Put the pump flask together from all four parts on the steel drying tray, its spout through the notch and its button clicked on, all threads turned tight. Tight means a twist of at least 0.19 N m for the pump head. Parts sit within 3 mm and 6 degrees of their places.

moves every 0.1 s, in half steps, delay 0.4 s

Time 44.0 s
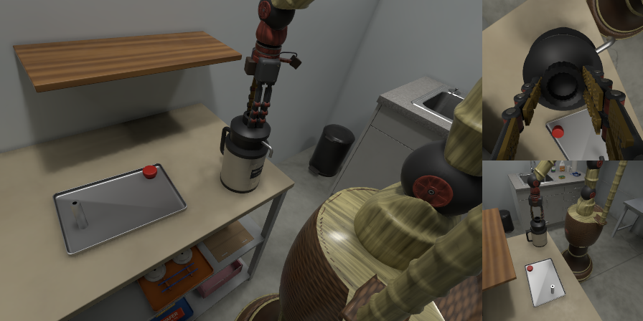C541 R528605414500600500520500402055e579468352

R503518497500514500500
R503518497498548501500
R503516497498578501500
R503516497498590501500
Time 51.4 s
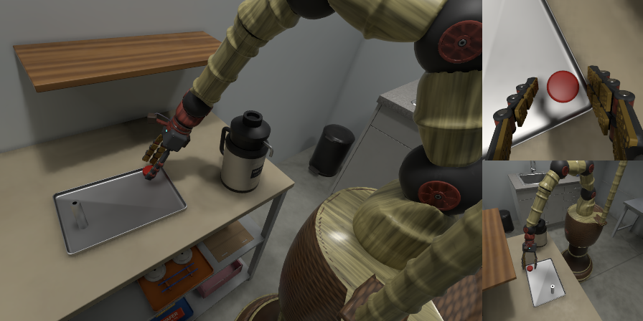C541 R454660407451587490480500598068e537515375

hold
hold
R503496500
hold
hold
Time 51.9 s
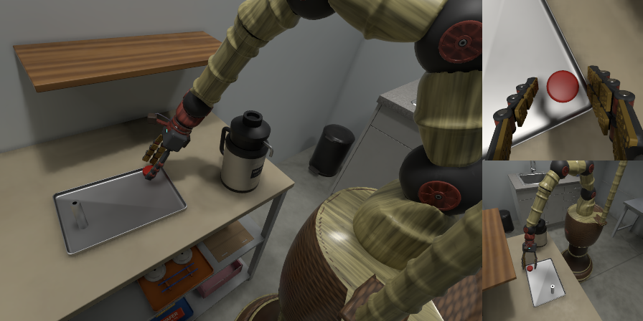C541 R454660407451587491480499598068e537515375

hold
hold
hold
hold
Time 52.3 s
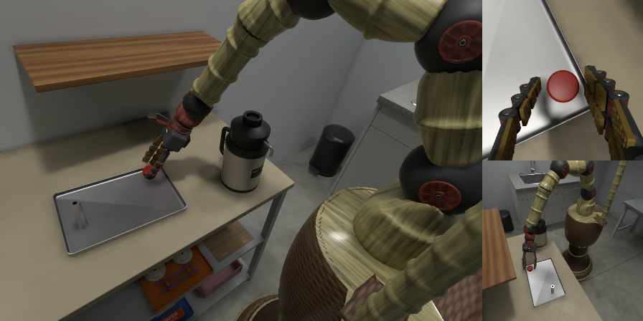C541 R454660407451587491480500598056e537515375

hold
hold
R503478500
R504446499
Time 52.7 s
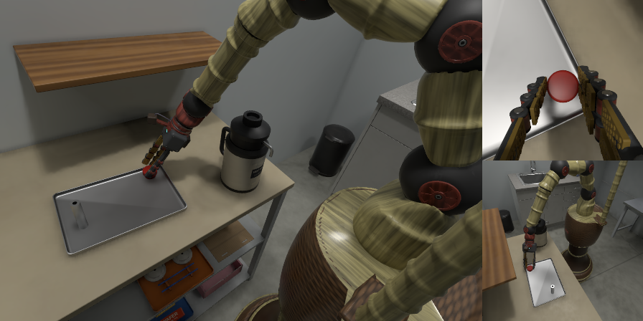C541 R454660407451587491480500598042e537515375

R517416502500502500500
R541402503500506500500
R565400504500510500500
R579400505499512498500
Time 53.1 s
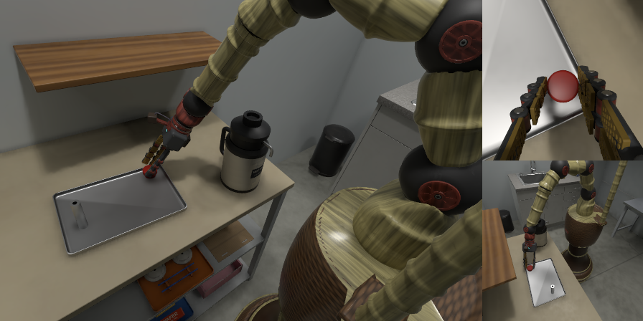C541 R454658407451586491481499598042e538514375

R588402506499514498500
R589402507499514498500
R590402506499514498500
R590402506499514498500
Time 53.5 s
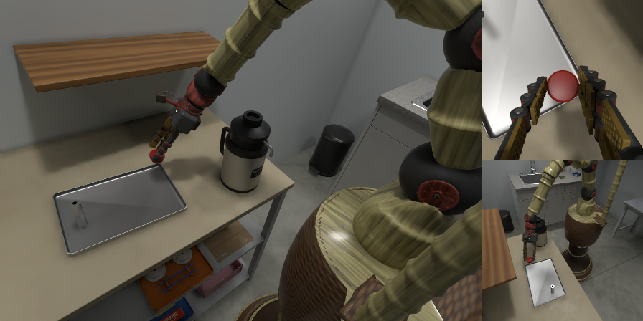C541 R462639407450586494486499599042e547500370

R590404506499514498500
R590402506499514498500
R593406506499516498500
R597410508499516498500
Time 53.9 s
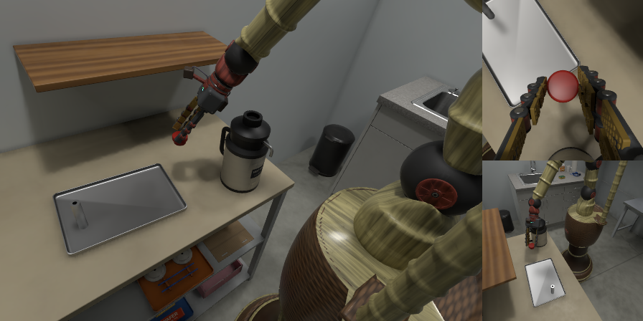C541 R480620408449586498495499600042e563484362

R606420509499516498500
R614432510499516498500
R621450509499516498500
R626466508499516498500
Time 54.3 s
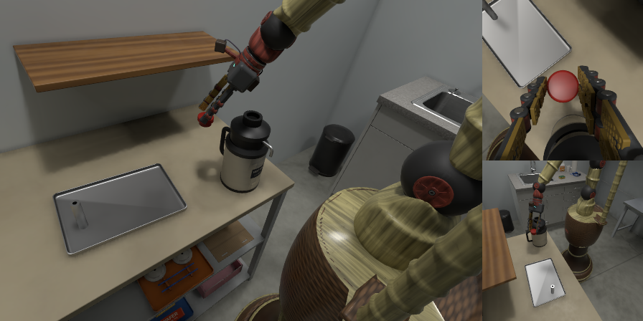C541 R497602409449586504506499600042e580471350

R617482507499514498500
R599496507500512497500
R568504507500508497500
R534502503
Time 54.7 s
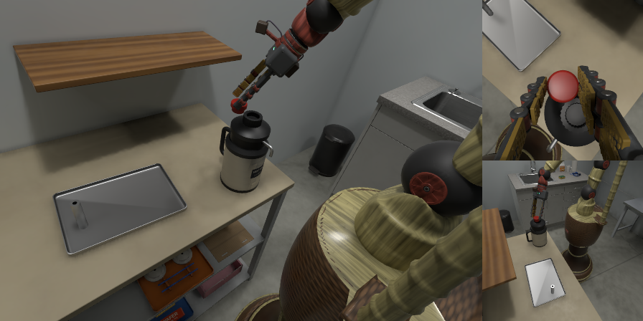C541 R520590411450586509517500599042e595465336

hold
hold
hold
R478504505
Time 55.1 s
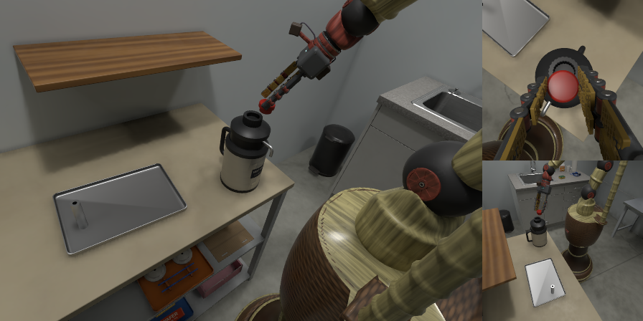C541 R537589412450586512524500597042e600464327

R456510510
R455522511
R469526507
R488524502
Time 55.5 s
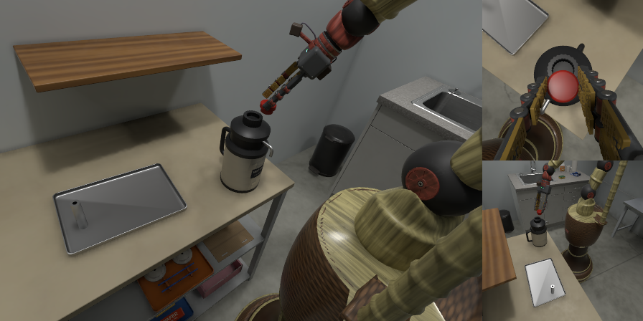C541 R537589412451586512524500597042e600464327

R499518498
R506516498
R504516499
R503512500
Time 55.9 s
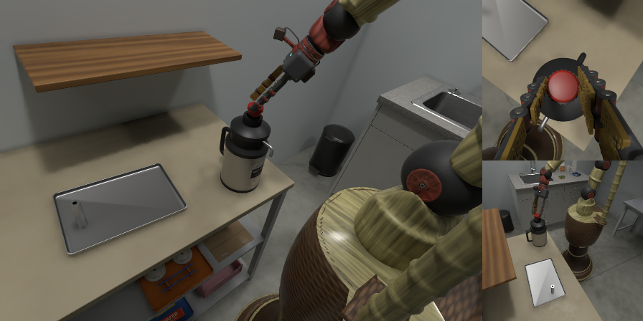C541 R528594414451587512524500597042e597465334

hold
hold
hold
R502506499
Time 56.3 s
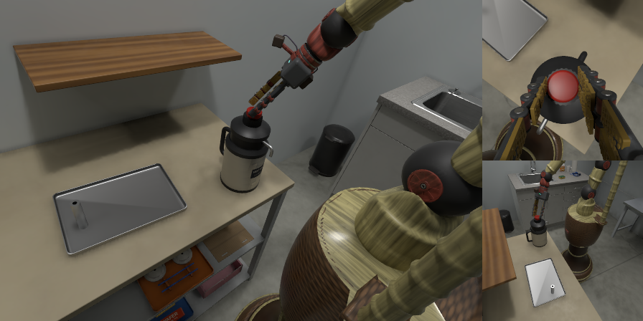C541 R529598414451586513524499597042e596466336

R502512499
R502520499
R502524499
R502530499
R502534499
hold
